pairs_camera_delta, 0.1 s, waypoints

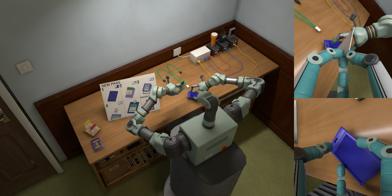R 379 -39 2031, -57 42 71, 78 54 31, 55, tips 0 -30 144, 35 15 146, -35 15 146. L 242 -79 1860, 71 -18 68, 50 -56 -66, 0, tips 0 7 146, 7 -5 146, -6 -3 146. Base. Camera 1569, -7 -66 -75

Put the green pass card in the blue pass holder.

R: position x=+0 y=+13 z=+18 rotation rx=+0.3 ry=+0.0 rz=+0.1 grip=-14 thumb thumb_x=+0 thumb_y=+0 thumb_z=+0 index index_x=-13 index_y=-3 index_z=-3 middle middle_x=+13 middle_y=-2 middle_z=-3 | L: position x=+0 y=+0 z=+0 rotation rx=+0.2 ry=+0.0 rz=+0.1 thumb thumb_x=+0 thumb_y=-10 thumb_z=-6 index index_x=-13 index_y=+8 index_z=-8 middle middle_x=+14 middle_y=+8 middle_z=-9 | base forward=+0 left=+0 turn_left=+0.0
